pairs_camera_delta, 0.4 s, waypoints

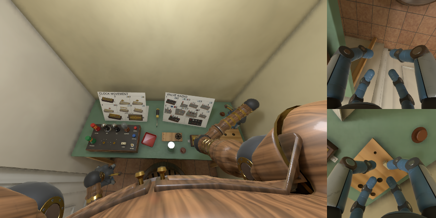R 575 117 961, 0 51 86, 100 -1 0, 42, tips 0 -31 179, 31 0 179, 0 31 179, -31 0 179. L -418 489 823, -18 43 88, 78 61 -14, 59, tips 0 40 179, 39 0 179, 0 -39 179, -39 0 179. Base. Camera 991, 0 -54 -84

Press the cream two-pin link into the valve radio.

R: position x=+29 y=+13 z=+28 rotation rx=-1.6 ry=-0.2 rz=+0.6 grip=-1 thumb thumb_x=+0 thumb_y=+0 thumb_z=+0 index index_x=+0 index_y=+0 index_z=-1 middle middle_x=+1 middle_y=+0 middle_z=-1 ring ring_x=+0 ring_y=+0 ring_z=+0 | L: position x=+1 y=+0 z=+0 rotation rx=+0.0 ry=-0.1 rz=+0.0 grip=+1 thumb thumb_x=+0 thumb_y=+0 thumb_z=+0 index index_x=+0 index_y=+0 index_z=+0 middle middle_x=+0 middle_y=+0 middle_z=+0 ring ring_x=+0 ring_y=+0 ring_z=+0 | base forward=+0 left=+0 turn_left=+0.0
